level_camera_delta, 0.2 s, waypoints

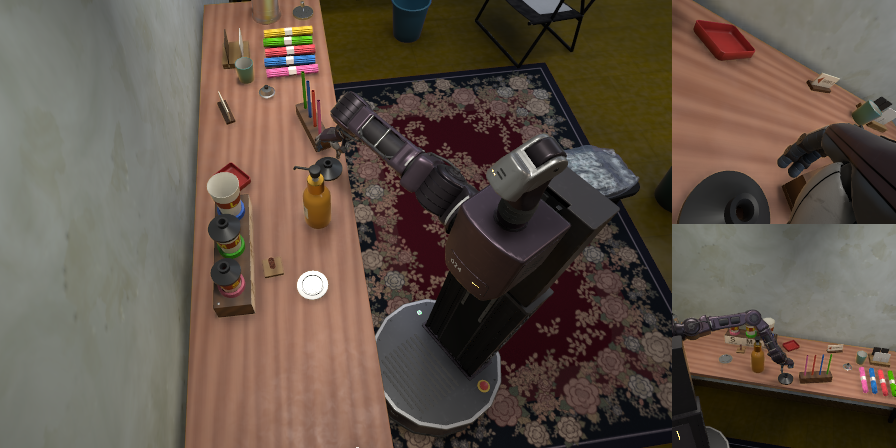R -33 1263 1067, -1 100 0, -86 -1 51, 60, tips 12 3 104, 20 76 105, 5 76 105, -8 34 56, -18 33 50. Base. Camera 2160, -1 85 52, 100 1 0

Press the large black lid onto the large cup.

R499504500500500500498t500503500i500498500m500497500r500500500l500500500 B500500500
